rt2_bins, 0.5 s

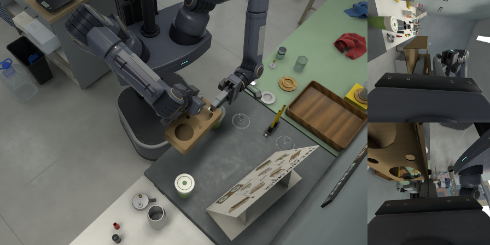R 463 -50 982, -28 66 -70, -95 -32 7, 1. L 514 -15 961, 32 -95 0, 1 0 100, 22. Base. Camera 981 -415 1911, -43 25 -87, 50 87 1

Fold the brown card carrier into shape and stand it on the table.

0 128 128 123 128 127 129 255 121 147 131 128 128 128 204 128 128 128
